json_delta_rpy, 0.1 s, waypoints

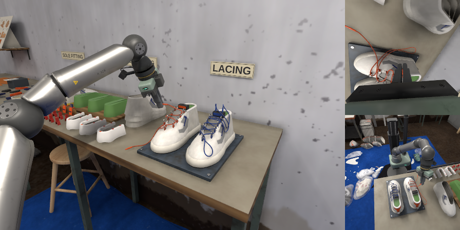R 651 99 136, 41 -10 -91, 85 41 33, 3. Base. Camera 69 -349 374, 77 52 -36, 56 -83 0

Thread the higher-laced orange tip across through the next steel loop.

{"arm": {"position": {"x": -2.7, "y": 84.6, "z": 1.8}, "rotation": {"roll": 9.0, "pitch": 3.6, "yaw": -1.9}, "grip": 0.00}, "base": {"forward": 0.0, "left": -0.6, "turn_left": 0.0}}
